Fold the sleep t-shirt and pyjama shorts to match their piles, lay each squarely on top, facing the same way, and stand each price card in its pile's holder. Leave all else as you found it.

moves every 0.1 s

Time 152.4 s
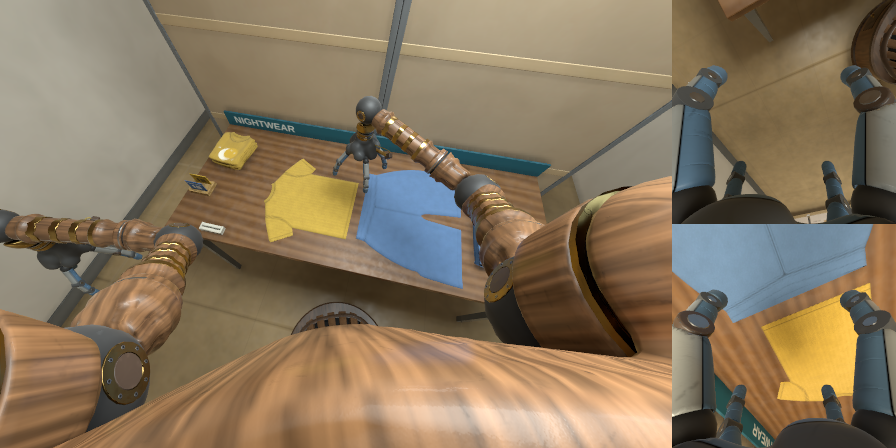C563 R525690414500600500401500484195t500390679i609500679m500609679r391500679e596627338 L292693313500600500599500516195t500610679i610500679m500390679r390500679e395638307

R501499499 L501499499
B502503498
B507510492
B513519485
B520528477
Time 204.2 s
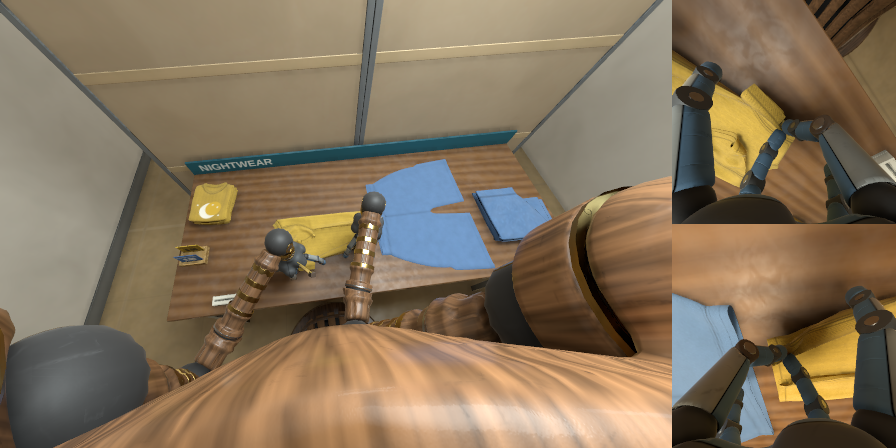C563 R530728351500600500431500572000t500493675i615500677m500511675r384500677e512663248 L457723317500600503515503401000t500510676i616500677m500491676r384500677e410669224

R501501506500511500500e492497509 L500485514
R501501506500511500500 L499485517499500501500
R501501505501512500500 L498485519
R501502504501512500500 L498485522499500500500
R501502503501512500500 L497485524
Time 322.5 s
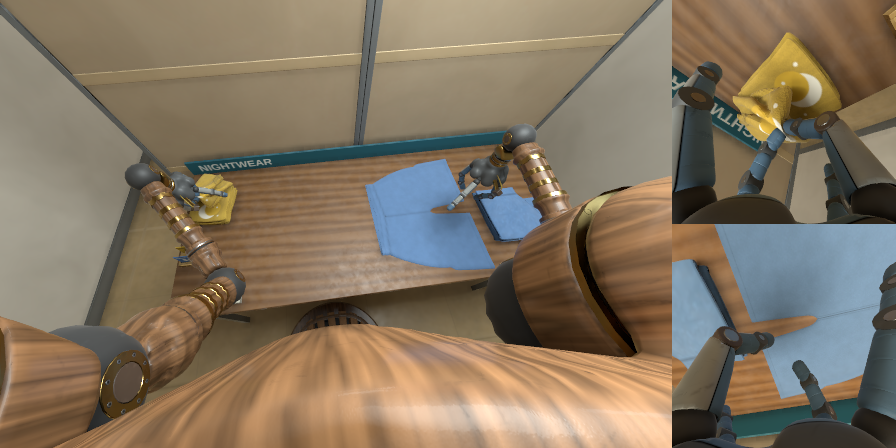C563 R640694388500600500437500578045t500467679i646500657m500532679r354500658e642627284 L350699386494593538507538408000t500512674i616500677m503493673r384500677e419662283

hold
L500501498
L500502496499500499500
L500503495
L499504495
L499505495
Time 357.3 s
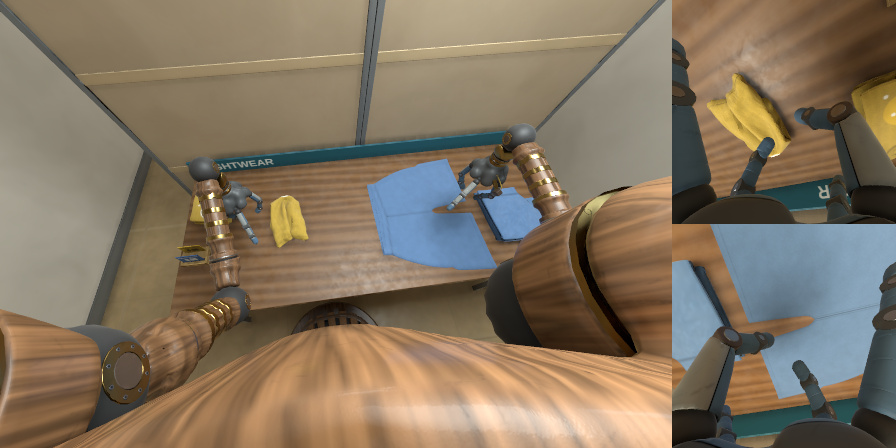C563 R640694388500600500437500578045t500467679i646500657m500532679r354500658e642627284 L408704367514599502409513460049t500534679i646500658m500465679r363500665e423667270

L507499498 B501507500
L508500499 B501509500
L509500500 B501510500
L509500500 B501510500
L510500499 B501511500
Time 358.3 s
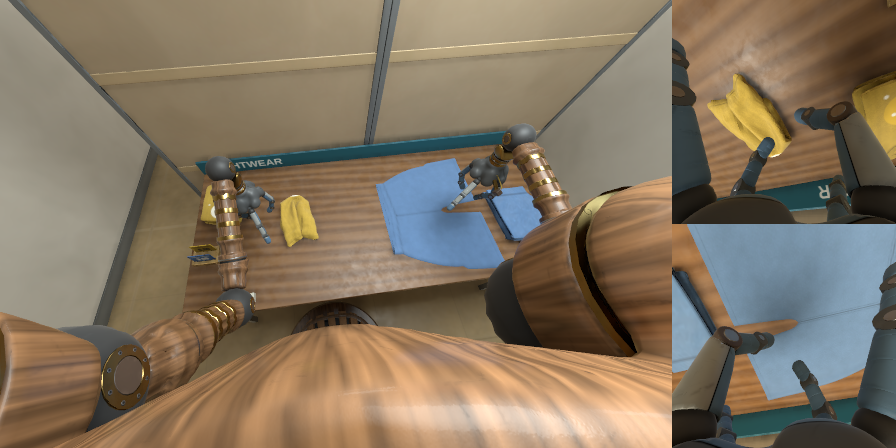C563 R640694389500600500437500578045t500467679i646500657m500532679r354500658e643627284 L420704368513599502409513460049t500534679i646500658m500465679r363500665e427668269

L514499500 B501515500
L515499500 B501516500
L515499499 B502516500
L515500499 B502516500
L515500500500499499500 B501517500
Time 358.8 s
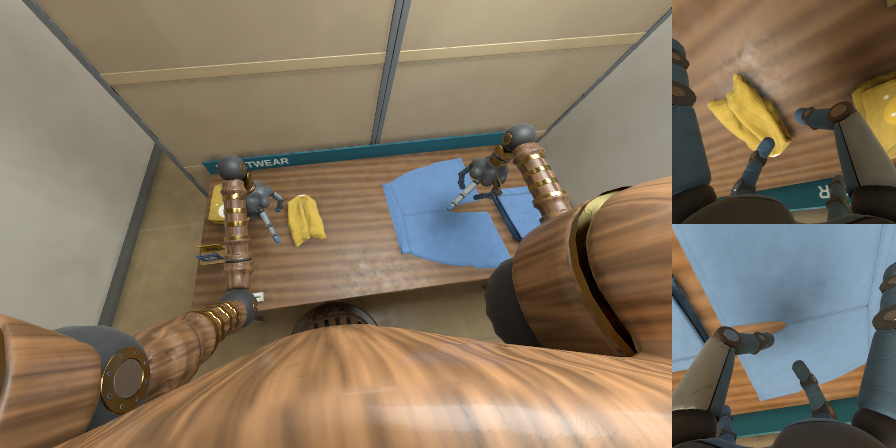C563 R640694388500600500437500578045t500467679i646500657m500532679r354500658e643627284 L429704368514599502409513460049t500534679i646500658m500465679r363500665e429668269

L516500500 B501517500
L516499500 B502517499
L515499500 B502516499
L515500500 B502516500
L516500500 B501516500
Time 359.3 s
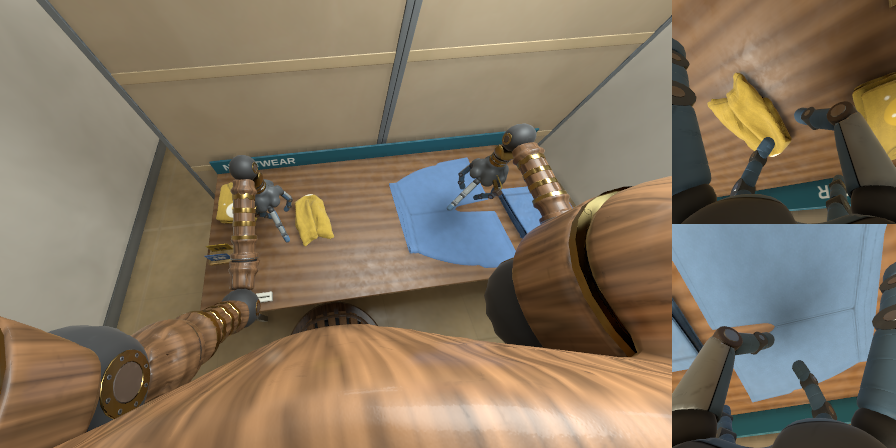C563 R640694389500600500437500578045t500467679i646500657m500532679r354500658e643627284 L438704369514599502410513460049t500534679i646500658m500465679r363500665e431668269

L516499500 B501517500
L514499499 B502516500
L514499499 B502516500
L514500500 B501515500
L514500500 B501515500
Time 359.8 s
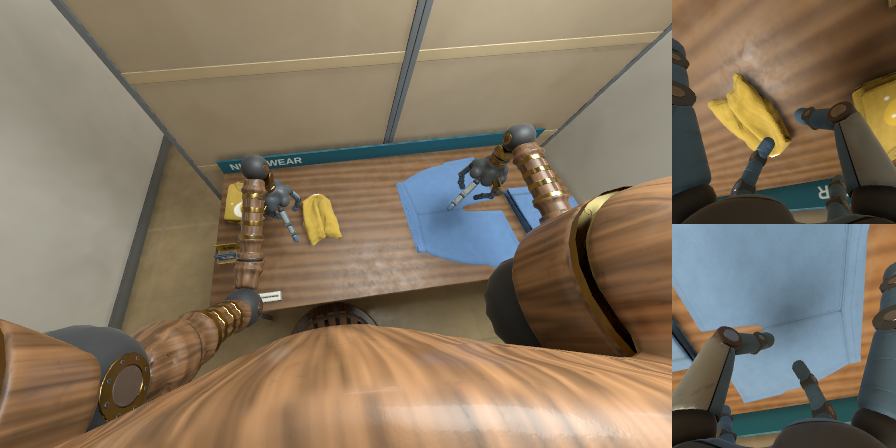C563 R640694388500600500437500578045t500467679i646500657m500532679r354500658e643627284 L447704369514599502410514459049t500534679i646500658m500465679r363500665e433668269

L513499500 B502514500
L513499500 B502513499
L512499500 B501513499
L511499499 B501512500
L510499499 B501511500
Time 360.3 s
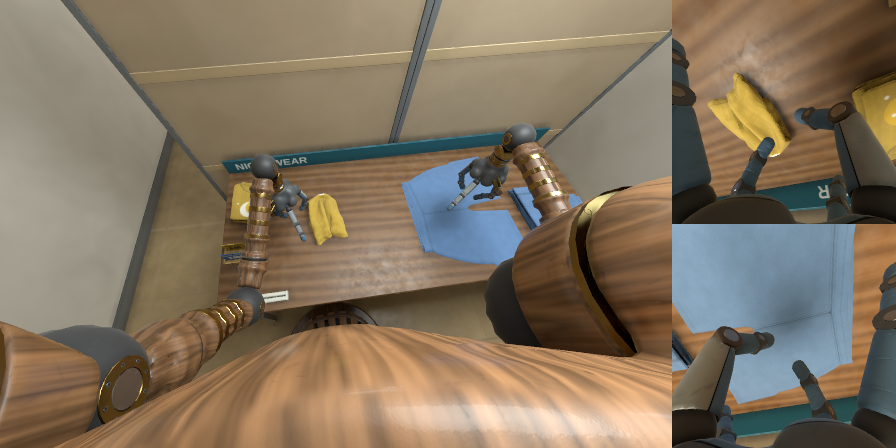C563 R640694388500600500437500578045t500467679i646500657m500532679r354500658e643627284 L454704370514599502410514459049t500534679i646500658m500465679r363500665e434668270

L509500499 B501510500
L509500500 B501510500
L508499500 B501509500
L506499499 B500508500
L505499499 B500506500
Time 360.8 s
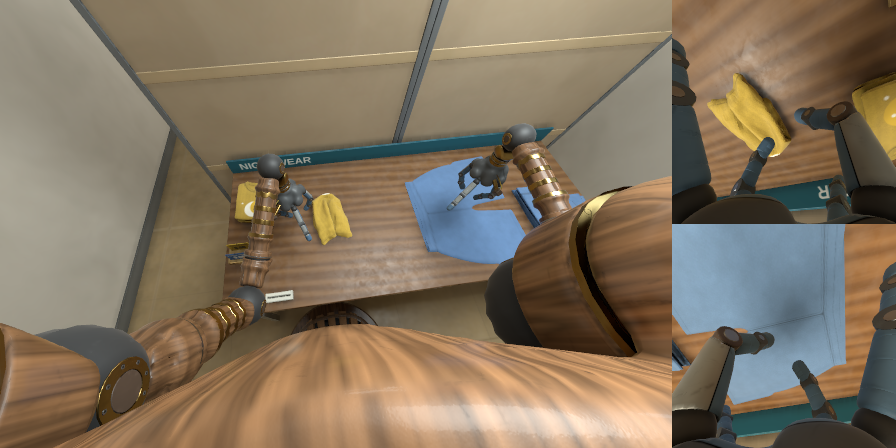C563 R640694388500600500437500578045t500467679i646500657m500532679r354500658e642627284 L459704370514599502410514459049t500534679i646500658m500465679r363500665e434668271

L505499499 B501505500
L504499499 B501505500
L503500499 B500504500
hold
L500499498
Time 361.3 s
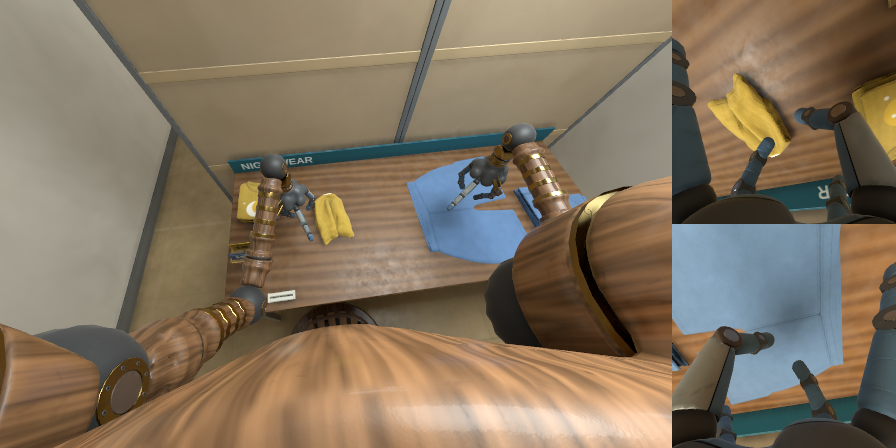C563 R640694388500600500437500578045t500467679i646500657m500532679r354500658e642627284 L461704370514599502410514460049t500534679i646500658m500465679r363500665e435668271

hold
hold
hold
hold
R493498497500498500500 L499500498
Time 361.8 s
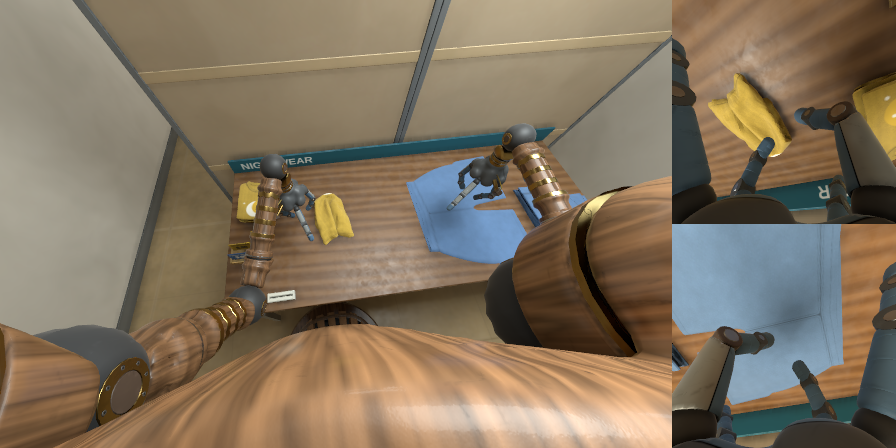C563 R639694388500600500437500578045t500467679i646500657m500532679r354500658e642627284 L460704370514599502410514460049t500534679i646500658m500465679r363500665e434668271

R487499494500496501500 L500500496501501499500
R483499493501495502500 L501501496
R481499493501494502500 L501501496501501499500
R478500492500493502500 L501501495500502498500
R476500491500492502500 L501502494500502498500
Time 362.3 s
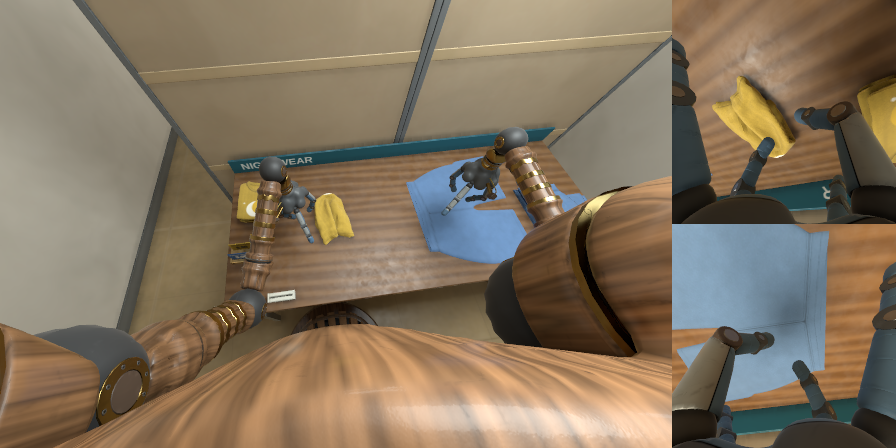C563 R629695385497600501429497570045t500467679i646500657m500532679r354500658e640630281 L461705369517599502409516462049t500534679i646500658m500465679r363500665e434669269

R471500491500491503500 L501503494501502498500
R467501489500489503500e497505497 L501503493501502498500
R463503488500487504500e497505497 L501503492501502498500
R459503487500486505500e495507497 L502503492502503498500t500499500m500501500r491500492
R455504486501486505500e493508498 L503504491502503497500r494500495
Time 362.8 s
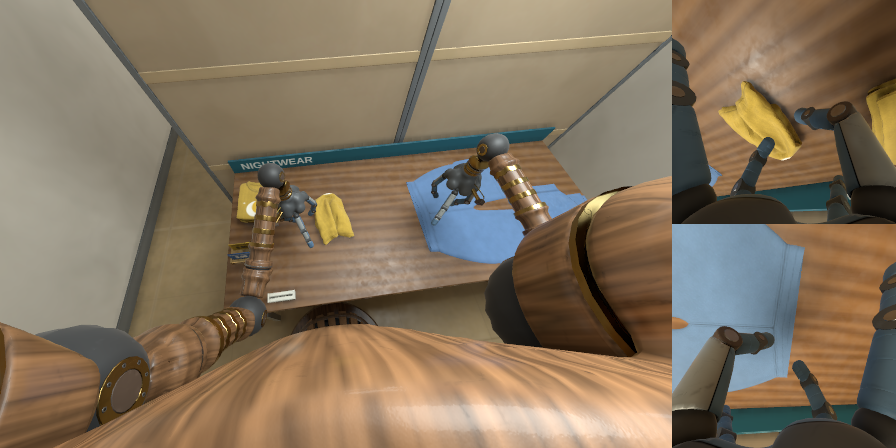C563 R609696379490600500414492551045t500467679i646500657m500532679r354500658e638633278 L463707365521598504408521467049t500534679i646500658m500466679r361500664e435670264

R453505486501485505500e492509499 L503504490501503497500r495500496
R450505486500483505500 L503504490501503497500
R448506486500483505500 L503505490502504496500r495500496
R448508486501485506500 L503505490502504496500r495500496
R449510486502486507500 L503505490502504497500r496500496
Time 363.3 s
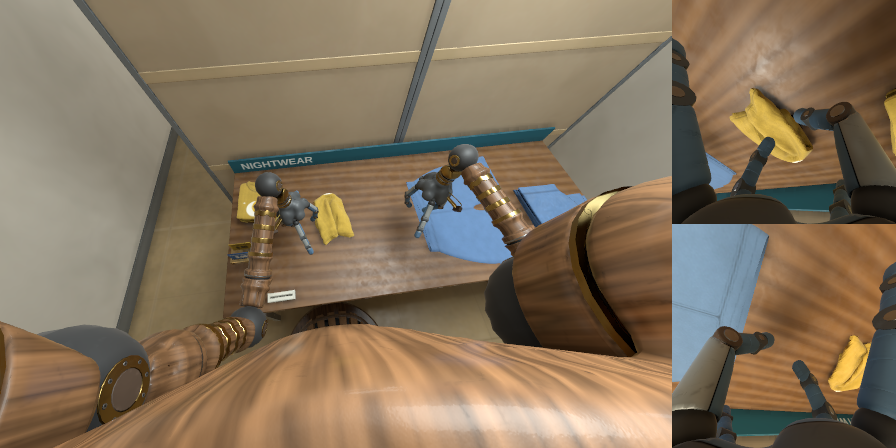C563 R581700372481598497404482523045t500467679i646500657m500532679r354500658e633639277 L466710360527596505407528474047t500533679i646500658m500466679r356500659e436671258

R451511487503487507500 L503505490502503497500
R454512488502489507500 L503504491501503497500r497500498
R456514490502490506500 L503504491501503497500r496500496
R459515491502490506500 L502504492501503497500m500501500r497500497
R463514492502491505500 L502503492501503497500t500496499i498500502m500506498r501500501
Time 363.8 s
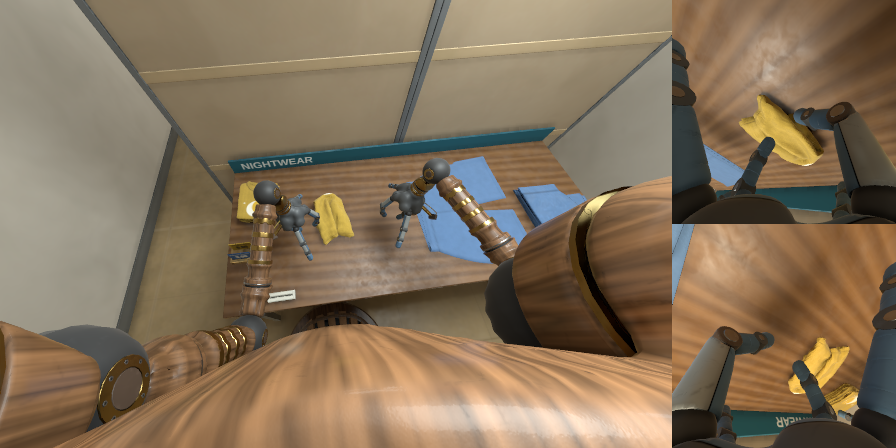C563 R556708367470595496404471501045t500467679i646500657m500532679r354500658e626646277 L468712356533594505408533480047t500533679i646500658m500467679r354500657e437672252

R468512492502492505500 L502503492501502498500t500499500i501500500m500501500r500500501
R472511493502493504500 L501503493501502498500
R476510494501494503500 L501502495501502498500
R478509495501495503500 L501501496
R482507496501496503500 L500501496501501499500t500501500r499500499
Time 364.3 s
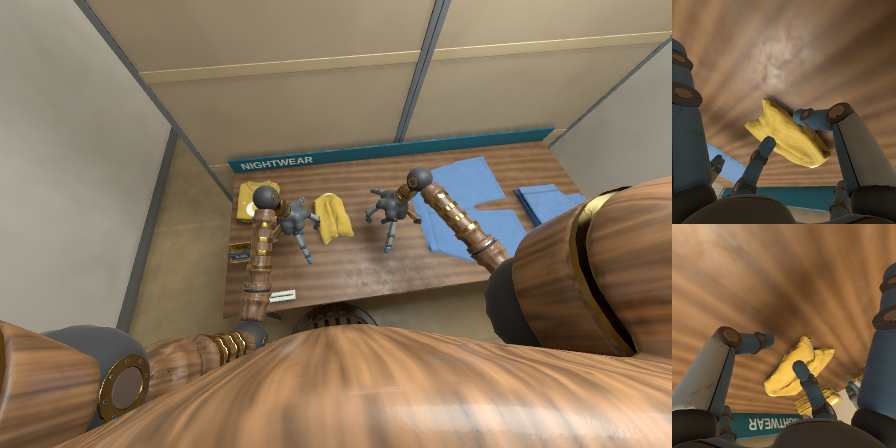C563 R542714364465593495407464489045t500467679i646500657m500532679r354500658e621650279 L469714353536593506408536484045t500532679i645500658m500468679r355500659e437673248

R485506496501497502500 L500501496501501499500
R487506496501497502500 L500501496500501499500
R492503498
R497500499 Lr498500498
hold
hold
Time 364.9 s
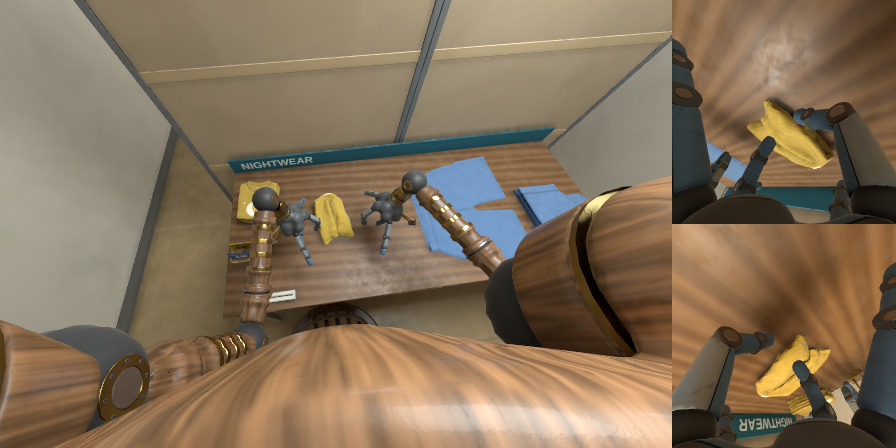C563 R538717363463593494408462486045t500467679i646500657m500532679r354500658e619651279 L469714353537593506408537485045t500533679i645500658m500468679r356500659e438673247

R492499499500501499500t500501500
R485499498500501497500
R478500497501502495500t500504498i498500502m500495498r501500501
R474502498501503495500t500502500i500500501m500498500r499500500
R470504497501504494500t500504498i499500501m500495498r501500501
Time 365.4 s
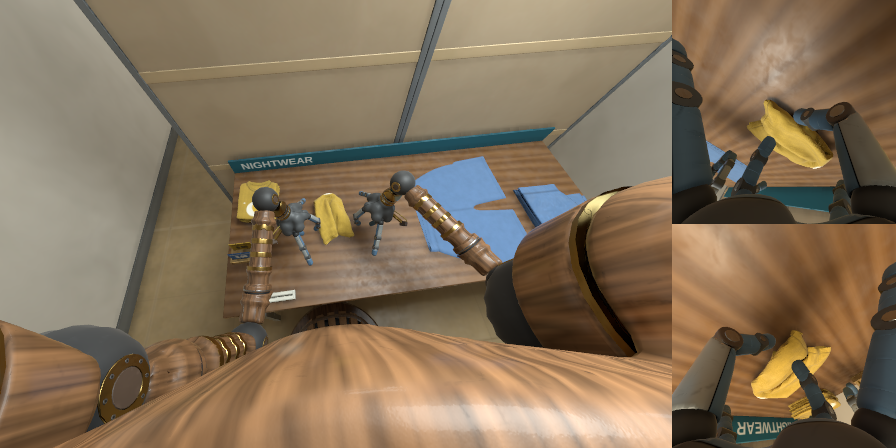C563 R530717363468595496406468489040t500470678i646500658m500530678r354500658e615653283 L469714353537593506408537485045t500533679i645500658m500468679r356500659e438673247

R468507497501505492500t500509496i496500504m500487494r505500504
R470510497501505491500t500501500i500500499m500499500r501500500
R475513498501506490500t500505498i499500500m500492497r500500499
R483514498501505491500t500496503i504500497m500506504r493500494
R490515498501504493500t500502499i501500499m500497499r494500495
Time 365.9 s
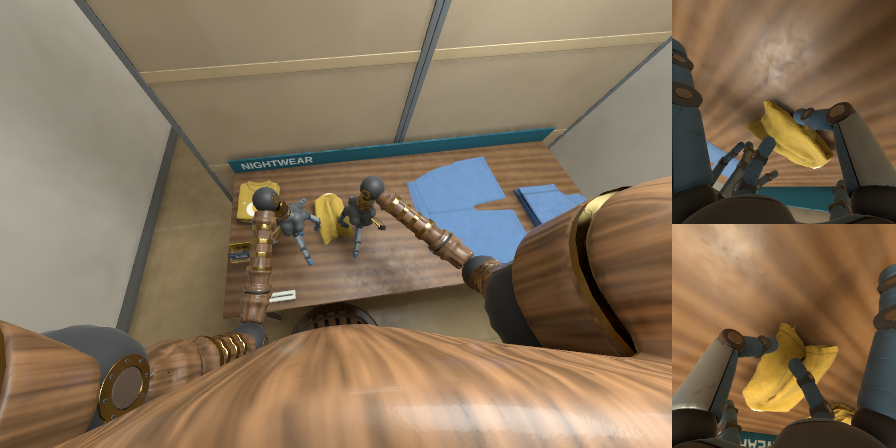C563 R517724362484599499401484498027t500475676i644500659m500523675r361500663e603657291 L469714352537593506408537485045t500533679i645500658m500468679r356500659e438673247

R496516498t500510495i496500504m500485492r498500498
R499516498501501499500t500501500i501500500m500499500r497500497
R501514499t500504498i496500504m500493497r501500501
R500511499t500491505i503500497m500513507r496500497
R499505499m500510505
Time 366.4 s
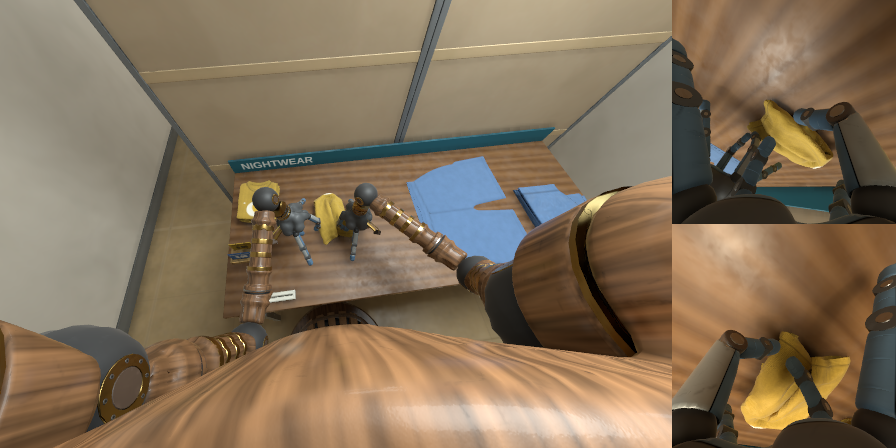C563 R516732362487599500401487500020t500478675i643500660m500518674r356500659e600659291 L469714352537593506408537485045t500533679i645500658m500468679r356500659e438673247

R499501499
Rt500498501i503500497
Ri503500497r498500498
Ri503500497
Ri503500497
Ri503500497
Ri503500497
R500501499i503500497r497500497
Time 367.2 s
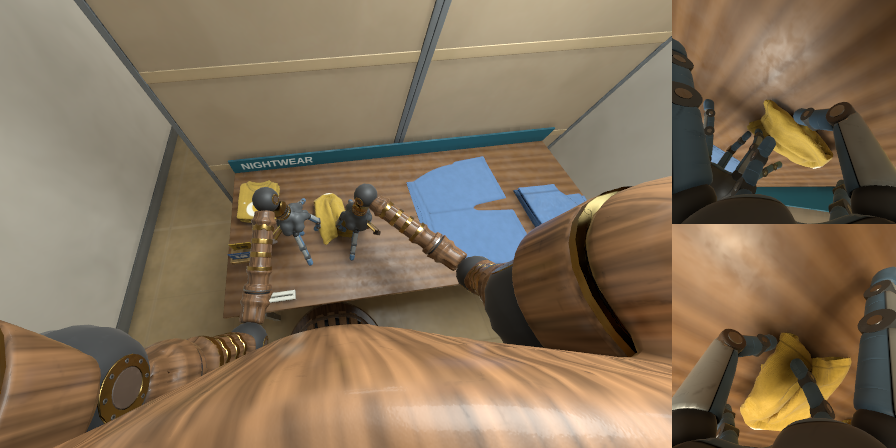C563 R516733362487599500401487500036t500472679i639500664m500528679r356500660e600659290 L469714352537593506408537485045t500533679i645500658m500468679r356500659e438673247

R500503499i503500497
R500506499i504500496
R499507499
R499506499i506500495
R500504498
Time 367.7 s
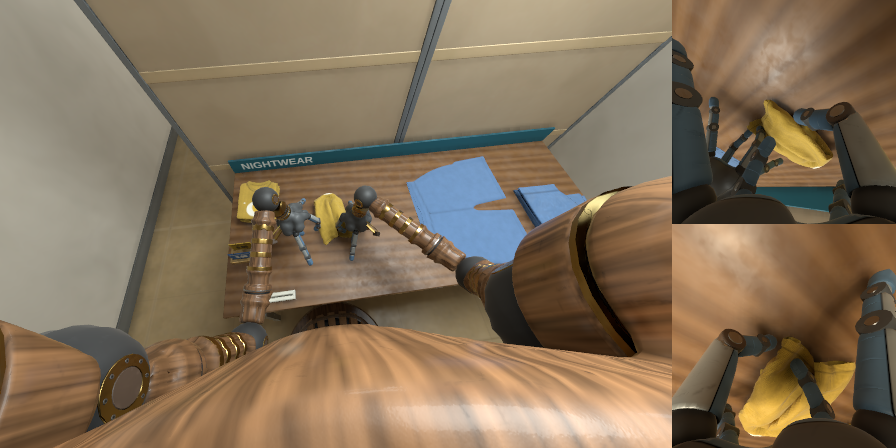C563 R516736362487599500401487500035t500473679i637500665m500528679r356500660e599659290 L469714352537593506408537485045t500533679i645500658m500468679r356500659e438673247

R500502499
R499502499i505500496
Ri505500496
Rt500498501i505500496
Ri505500496
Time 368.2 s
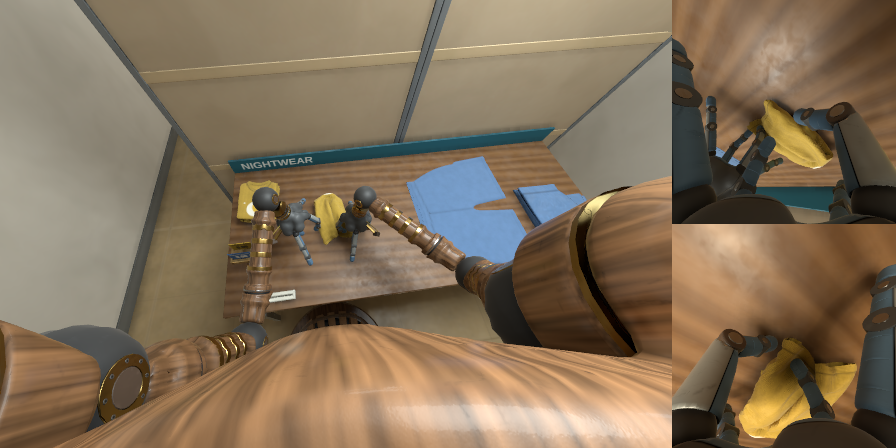C563 R516736363488599500401488500034t500474678i643500660m500528679r356500660e599659291 L469714353537593506408537485045t500533679i645500658m500468679r356500659e438673247

Rt500500501m500498500r498500498
R498502499t500502499i501500499m500494497
R497502499500500500500t500508496i498500502m500486493r501500501
Rt500516492i495500504m500476487r504500503
R497500499t500522487i493500506m500468479r506500505
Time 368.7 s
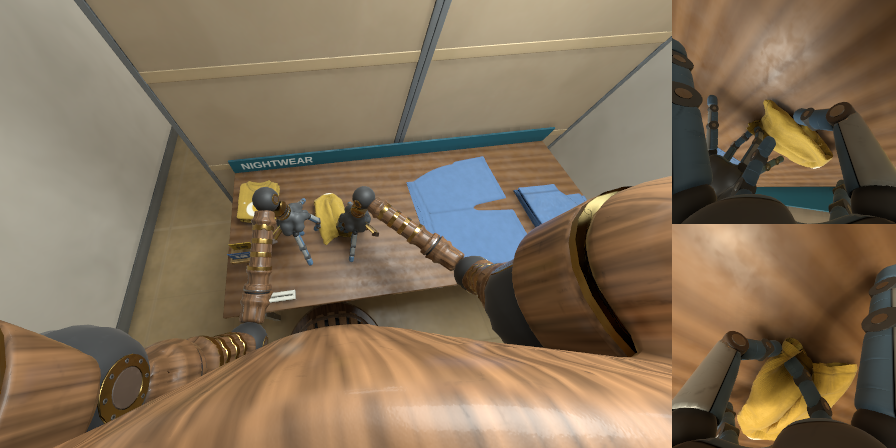C563 R515737362488599500401488500005t500485672i640500663m500510670r360500663e599659291 L469714353537593506408537485045t500533679i645500658m500468679r356500659e438673247

Rt500519489i492500507m500474482r508500506
R498499498i493500505m500481487r508500506
R498499498500500501500r508500505
R498499499t500515491i497500502m500480486r507500505
R498499500t500518490m500479487r507500504
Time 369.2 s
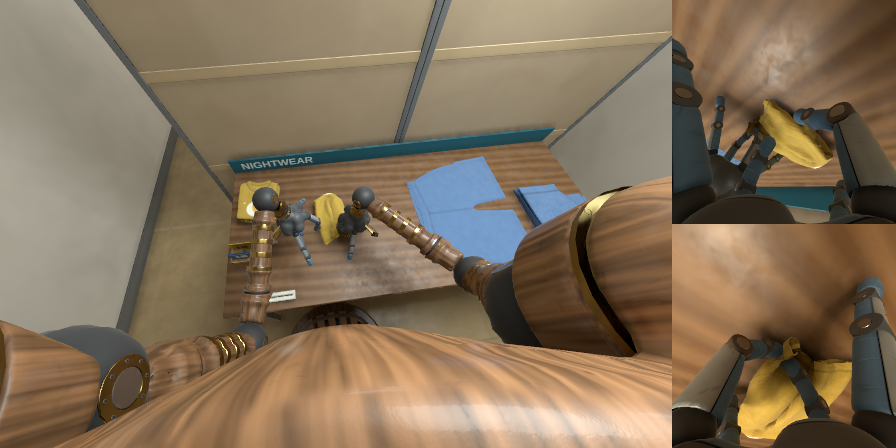C563 R514737362487599500401487500000t500487673i628500672m500506669r370500670e598659291 L469714352537593506408537485045t500533679i645500658m500468679r356500659e438673247

R498500499501500501500t500518491i501500499m500480488r507500504
R498500499r503500502
R498499499500500501500t500519488m500477485r504500502
R497499499t500519488m500478485
R497500499500500501500t500520486m500475482r502500501
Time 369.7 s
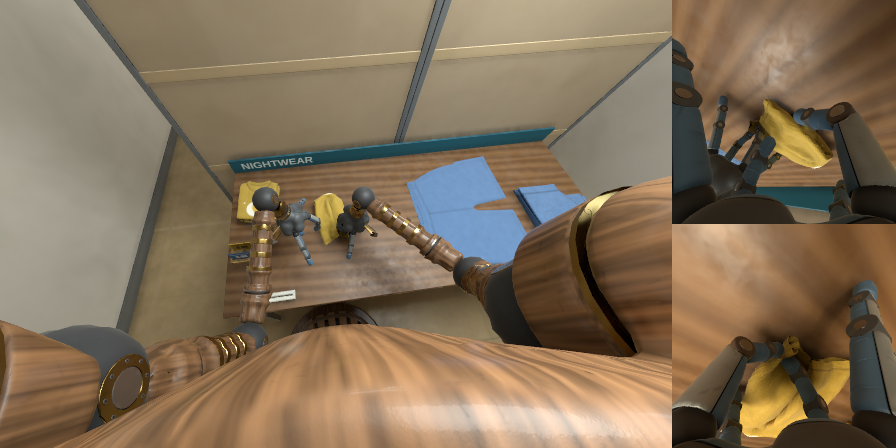C563 R513737362485599500401485500000t500488676i624500674m500507673r378500675e598660290 L469714353537593506408537485045t500533679i645500658m500468679r356500659e438673247

R498500499500500502500t500522485m500473479r502500501e497502497
R498499499t500522484m500472478r503500501
R498499499500500502500r502500501
R498500499r502500501
R498500499500500502500r503500501
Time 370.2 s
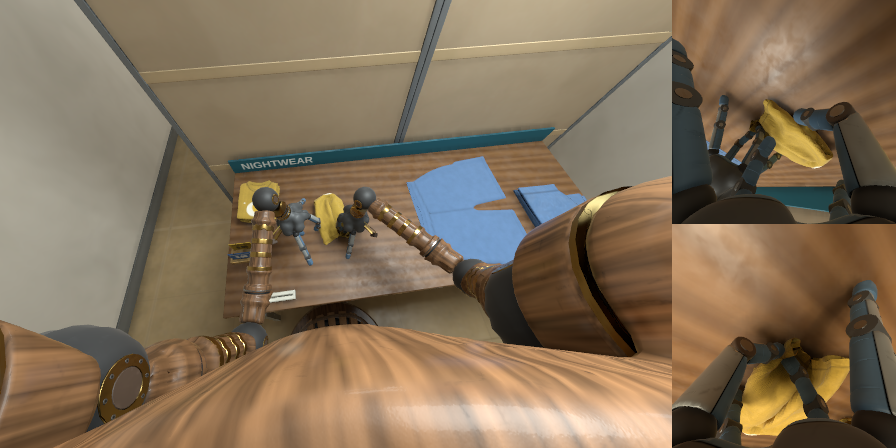C563 R512737363482598500402482500000t500488676i624500674m500507673r381500676e598660289 L469714353537593506408537485045t500533679i645500658m500468679r356500659e438673247

R497500499500500503500r502500501
Rr502500500
Rr502500500
hold
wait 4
R500498499500499502500 L501501499500499500500t500499500m501500500
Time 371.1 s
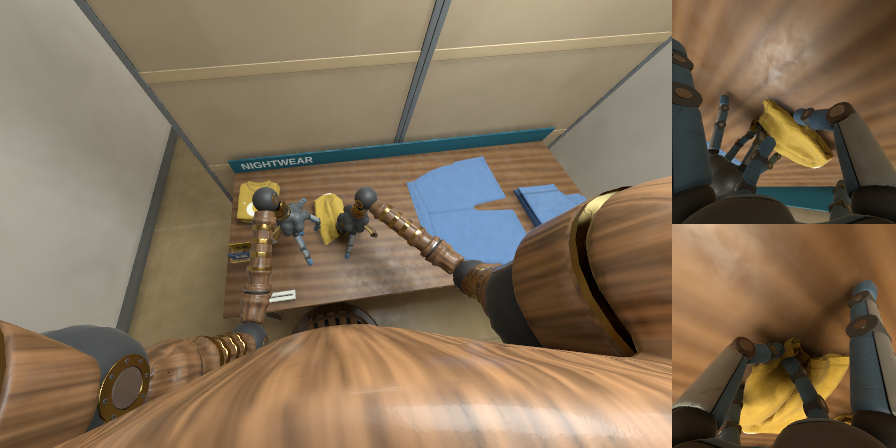C563 R511737363480598500402480500000t500488676i624500674m500507673r385500677e598660288 L469714353537593506408537485045t500533679i645500658m500468679r356500659e438673247

R501496499500498504500 L503502499500498501500
R502494499499498506500 L505503498500498501500
R502493499499498507500 L506503498500497501500r498500498
R504492500498498509500 L507504498500496502500t500496499i499500500m500506498r499500499
R505492500498497510500 L508506498500495503500t500498500i501500499m500502500r498500498
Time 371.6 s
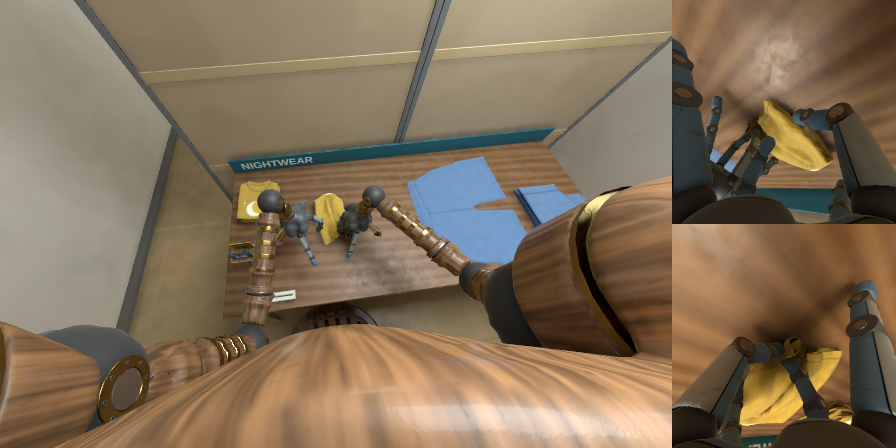C563 R512734362468595497405468497000t500488676i624500674m500507673r385500677e602659286 L472716352534594507408535480043t500531678i645500659m500469678r357500660e438673246

R506493501498496512500 L510507499499494503500t500496499i501500499m500506498r498500498
R506494500498496514500 L510508499499494503500t500492496i499500501m500512494r501500501
R508495500499497515500 L510508498499494503500t500499500i503500497m500501500r497500497
R510497499499497515500 L511508498499494503500t500496499i500500499m500505498r499500499
R510497499500497514500 L510507498500494503500t500503502i503500497m500495503r496500496
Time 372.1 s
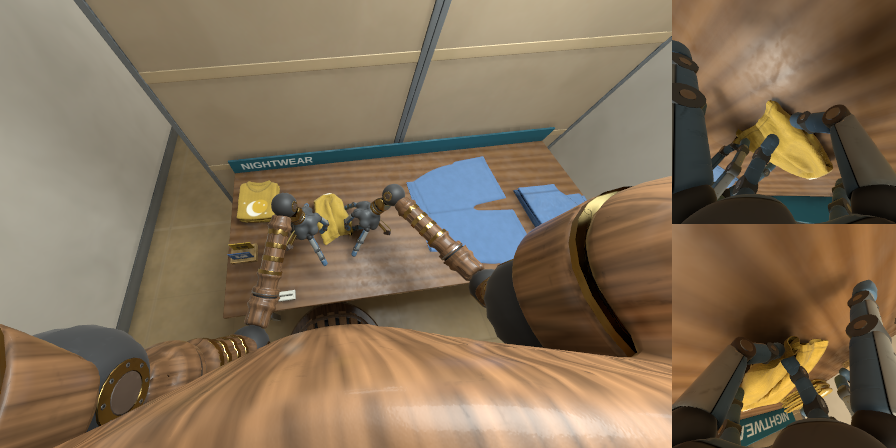C563 R515731363445583492417445492000t500488676i624500674m500508673r385500677e607658280 L478721352527596508409529469030t500526677i642500661m500476676r358500661e439673245

R509498500500498512500 L509506498500495503500t500495498i501500499m500507497r499500499
R507498499500498510500 L507505498500496502500t500504502m500495503r495500496
R506499499500498508500 L505504499500496502500i506500495m500495503
R505500500500499506500 L503503499t500504502i505500496m500494503
R504499499500499505500 L503502499500498501500i505500496
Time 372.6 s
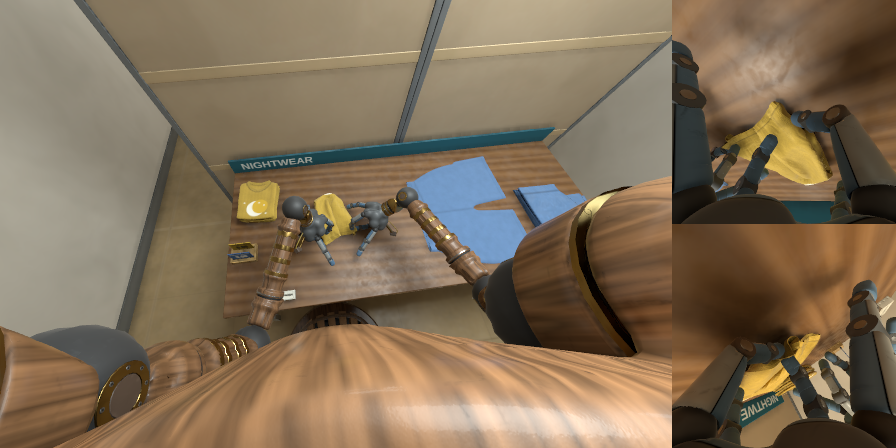C563 R519730363432572490429431489000t500488676i624500674m500508673r385500677e608659276 L481724352522597510411525462036t500528679i643500660m500473678r355500658e440673245

R502499499 Li503500497
hold
Li502500498
Li504500497
hold
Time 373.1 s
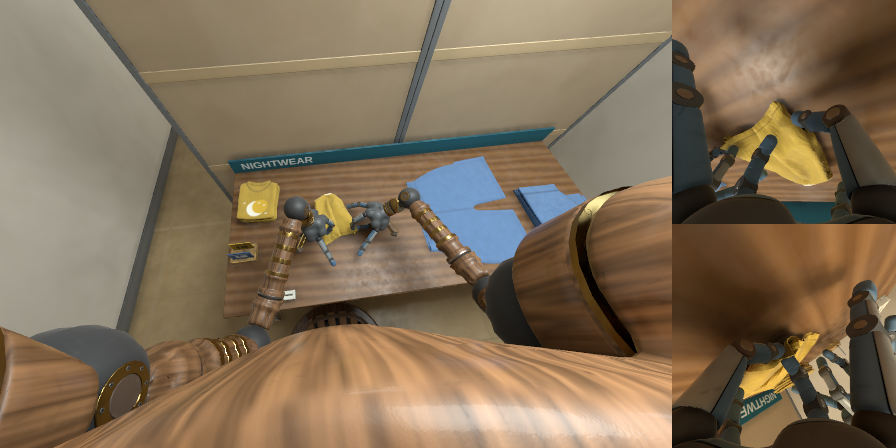C563 R520730363430571489430429489000t500488676i624500674m500508673r385500677e608659276 L482724352522597510411524461036t500528679i645500659m500472678r354500657e440673245

L502500499499499500500i502500498
L505501500499499501500
L508503500499498503500
L509505500498497504500
L509508500498496504500
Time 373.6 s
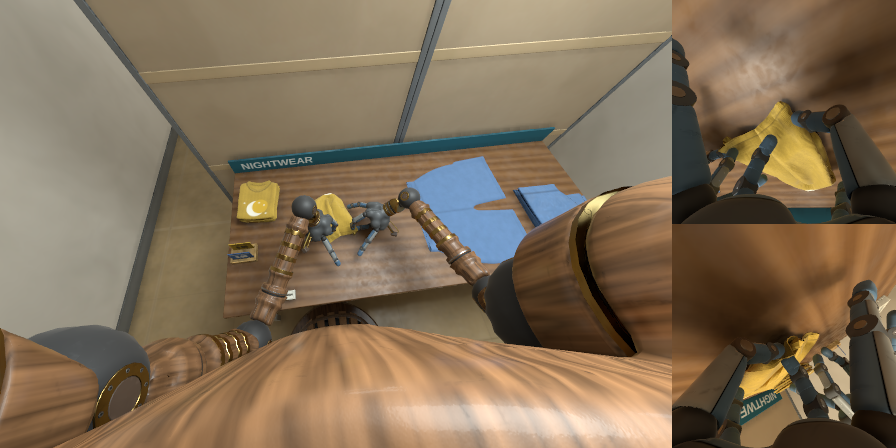C563 R520730363430571489430429489000t500488676i624500674m500508673r385500677e608659276 L486726352517598508412519456036t500528679i646500657m500472678r354500657e440673248

L508511500498496505500t500499500m500501500
L506512500498497504500t500497499i499500501m500504499r501500501
L502512500499498502500t500499500i499500500m499500500r501500500
L500511499500499501500i499500500r501500500
L499508498t500501501i501500499r499500499
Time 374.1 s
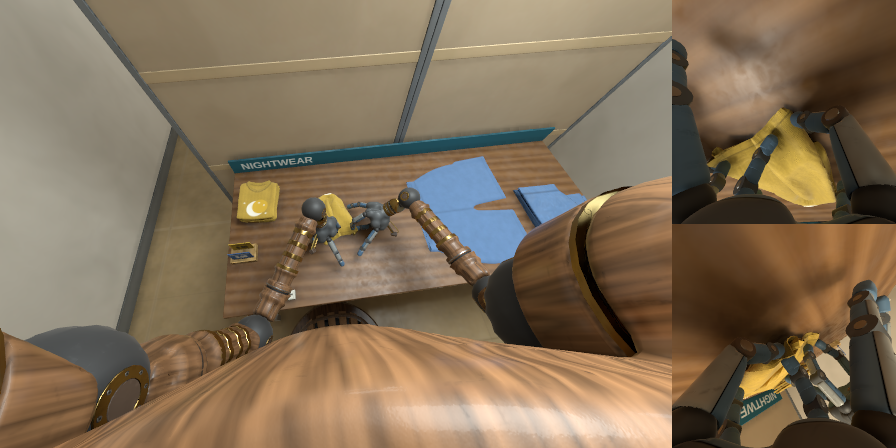C563 R519730363430571489430429489000t500488676i624500674m500508673r385500677e607659276 L488733353511599506413513452034t500526678i645500658m500473678r355500658e440672252

L499504498500500500500
L499501499
hold
hold
L499501499
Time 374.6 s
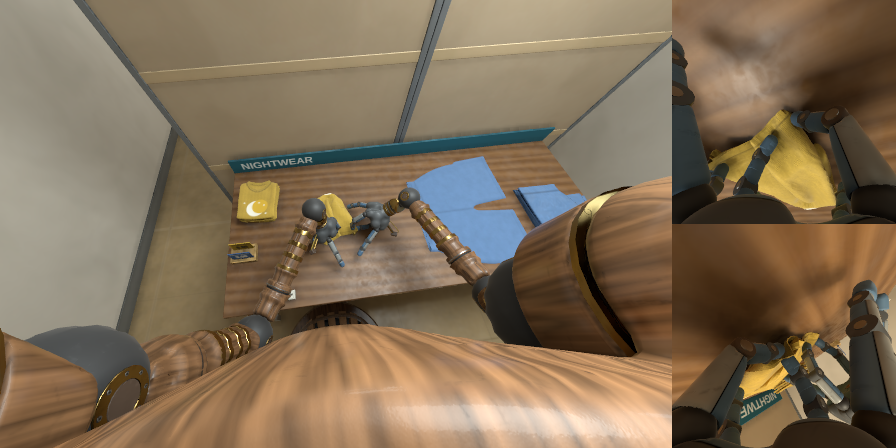C563 R519730363430571489430429489000t500488676i624500674m500508673r385500677e607659276 L488734353511599506413513452035t500527679i646500657m500472678r354500657e440672252

L499502499
L499504499
L500505499
L500504499
L499503499
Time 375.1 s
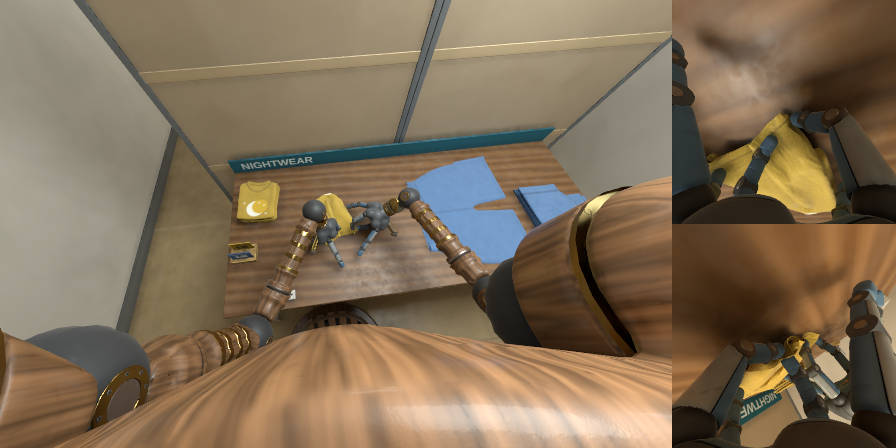C563 R519730363430571489430429489000t500488676i624500674m500508673r385500677e608659276 L488736353511599506413512452035t500527679i646500657m500472678r354500657e440672252

hold
Lt500501500
hold
Lt500502501
L500501499t500500501m500501500
L501501499500500500500t500495498i497500502m500509496r503500502
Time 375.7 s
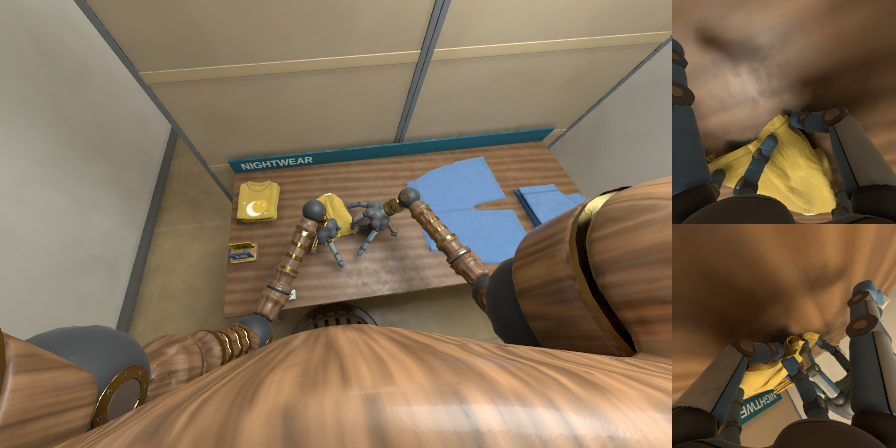C563 R519730363430571489430429489000t500488676i624500674m500508673r385500677e607659276 L488736353511599506413512452033t500526678i646500657m500473678r354500657e441672252

L501502500500500501500t500486493i493500506m500522489r507500506
L501502500t500477486i492500506m500533479r508500506
L501499500t500479486i492500506m500530479r508500506
L501498500500500499500t500486492i492500506m500519487r508500506
L501499500i492500505r508500505
